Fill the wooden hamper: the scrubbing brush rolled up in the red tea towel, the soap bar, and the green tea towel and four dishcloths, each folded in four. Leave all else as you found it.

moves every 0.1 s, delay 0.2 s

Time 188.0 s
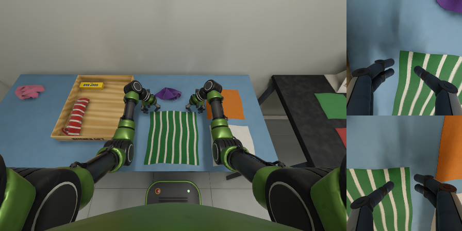C560 R536704376502600500600498500041t500470645i512528647m488528646e555643289 L463704376498600500600502505040t500529645i512472647m488472647e446643288 E500560

L501500500
L501500500
hold
hold
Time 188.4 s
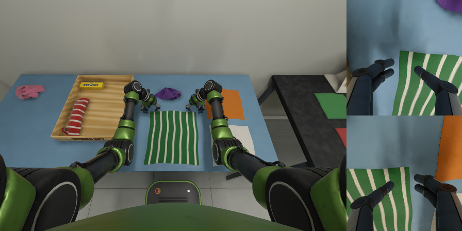C560 R536704375502600500600498500041t500470645i512528647m488528646e555643289 L463704376498600500600502505040t500529645i512472647m488472647e446643288 E500560

R499508501 L501507501
R498517503500501500500 L501515504499500499500
R498521504 L501519504
R499518503 L501517504
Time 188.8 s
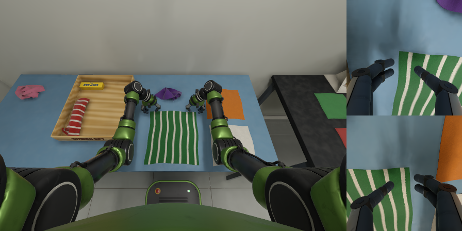C560 R536706376502600500600498500041t500470645i512528647m488528646e554643289 L464706376498600500600502505040t500529645i512472647m488472647e446643289 E500560

R499514501501500501500 L500513501
R499510499 L500509500
R500507499 L500507498
R500506499500500500500 L500506499
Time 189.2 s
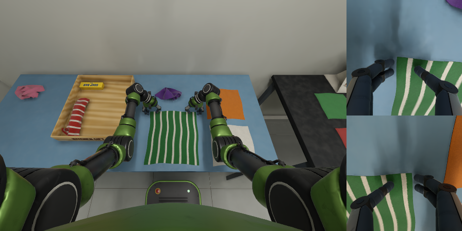C560 R535712377501600500600499500041t500470645i512528647m488528646e554641291 L464712377499600499600501505040t500529645i512472647m488472647e446641291 E500560

R500504499 L500504499
R500503499 L500503499
hold
L500502499500499500500t500501501
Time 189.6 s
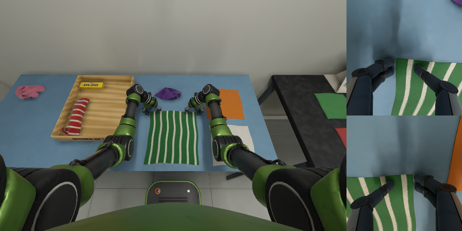C560 R535714378501600500600499500041t500471645i512528647m488528646e554641292 L464714378499600500600501505040t500529645i512472647m488472647e446641293 E500560

R500503499t500504499i500496499m500497499 L501502499t500497500i500504499m500504499
R499503499t500503500i500498500m500497500 Lt500491498i500509498m500508498
R499502499t500507499i500494499m500495499 L501502499t500483495i500514496m500514496
R499502499t500501501i500498500m500498501 L501502499t500482494i500514496m500514496
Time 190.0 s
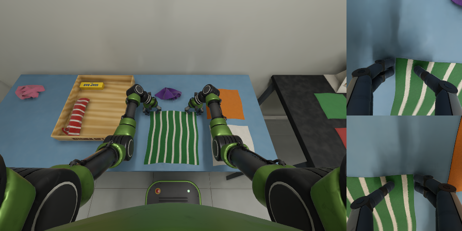C560 R535714378500600500600500500038t500472645i512526646m488527646e554641293 L464714378500600500600500506037t500528645i512473646m488474646e446641293 E500560

R499502498t500504499i500496499m500497499 L502501499t500502501i500499501m500499501
R499502498t500514496i500489497m500489497 Lt500507504i500494503m500494503
Rt500523491i500482494m500482494 L501499499t500510504i500492503m500492503
R499501498t500522491i500482494m500482494 L502500498t500506503i500496502m500497502
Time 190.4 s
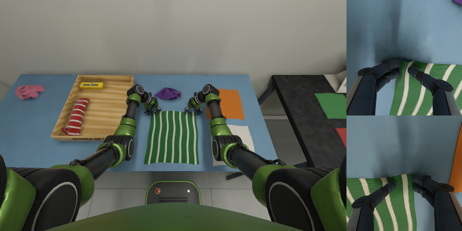C560 R534714378500600500600500500031t500475644i512522646m488523646e554641292 L465715378499600500600501506017t500518642i512483644m488483644e446641292 E500560

R498500499t500513495i500489497m500489497 Lt500499500i500502500m500502500
Rt500504500i500495499m500496500 L503502498500500501500t500493498i500507498m500507498
R498499499500500499500t500499503i500499501m500501502 Lt500485495i500513496m500513496
R498499499t500493505i500505503m500506504 L502502498t500480491i500516494m500516494
